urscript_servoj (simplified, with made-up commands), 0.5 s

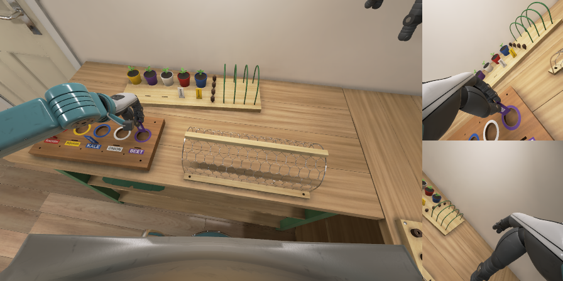R joints 81 47 -29 107 61 -113 35, 502 -308 388, 0 0 -100, 100 0 0, 96, tips 15 -12 123, 21 106 124, 4 106 125. L joints 50 60 -59 126 32 -71 59, 470 240 102, 5 -1 -100, -100 8 -5, 0, tips 15 -40 125, 23 -55 126, 7 -55 125. Torso joints 322. Base. Head 2 58. Camera 132 2 543, 53 1 -85, 3 -100 0
right: servoj([1.4145, 0.8283, -0.5056, 1.8670, 1.0722, -1.9766, 0.6131])
right: rq_move(0)
right: set_thumb([0.015, -0.012, 0.123])
right: set_index([0.021, 0.106, 0.124])
right: set_middle([0.004, 0.106, 0.125])
left: servoj([0.8694, 1.0454, -1.0294, 2.1945, 0.5671, -1.2356, 1.0336])
left: rq_move(255)
left: set_thumb([0.015, -0.040, 0.125])
left: set_index([0.023, -0.055, 0.126])
left: set_middle([0.007, -0.055, 0.125])
set_torso([0.322])
set_base([0.000, 0.000, 0.0000])
set_head([0.0267, 1.0148])

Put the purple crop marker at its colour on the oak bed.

right: servoj([1.4150, 0.8281, -0.5065, 1.8672, 1.0712, -1.9768, 0.6129])
left: servoj([0.7645, 1.1909, -1.0204, 2.3805, 0.5025, -1.2161, 1.1265])
left: set_thumb([0.016, -0.046, 0.123])
left: set_index([0.023, -0.053, 0.125])
left: set_middle([0.006, -0.052, 0.124])
